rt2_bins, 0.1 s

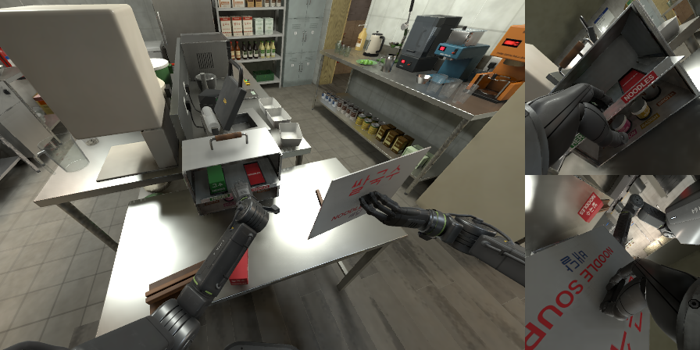R 479 -285 262, 87 49 3, -49 87 0, 35, tips 12 20 104, 18 52 104, 2 82 105, -11 56 102, -23 58 92. L 569 87 133, 40 14 -90, -85 -31 -43, 45, tips 12 -10 105, 18 -69 105, 4 -68 105, -11 -69 102, -23 -71 92. Base. Camera 135 2 671, 72 4 -70, 5 -100 0

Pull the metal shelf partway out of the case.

0 128 128 128 128 128 128 194 128 128 128 128 128 128 128 128 128 128 128 128 128 128 128 128 128 133 128 128 128 113 128 128 128 128 128 128 128 128 128 128 128 128 128 128 128 128 128 128
